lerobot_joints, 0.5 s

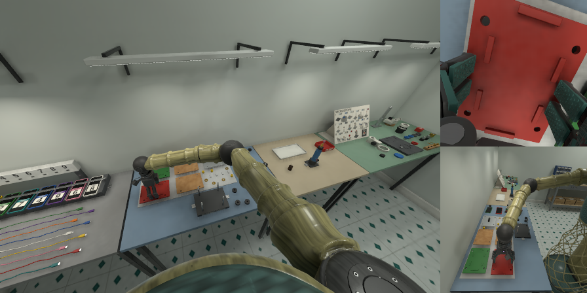R joints 77 6 80 73 80 76 -18, 768 189 38, 0 0 -100, 100 -3 0, 97. Torso joints 720. Base. Camera 131 -28 829, 73 -25 -64, -32 -95 0
{"j1.pos": 76.6, "j2.pos": 5.5, "j3.pos": 80.5, "j4.pos": 73.2, "j5.pos": 80.0, "j6.pos": 75.9, "j7.pos": -18.3, "grip.pos": 87, "t1.pos": 720.4, "forward.pos": 0.0, "left.pos": 0.0, "turn_left.pos": 0.0}

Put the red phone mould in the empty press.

{"j1.pos": 76.1, "j2.pos": 5.3, "j3.pos": 80.2, "j4.pos": 72.6, "j5.pos": 79.8, "j6.pos": 75.4, "j7.pos": -18.5, "grip.pos": 87, "t1.pos": 720.4, "forward.pos": 0.0, "left.pos": 0.0, "turn_left.pos": 0.0}
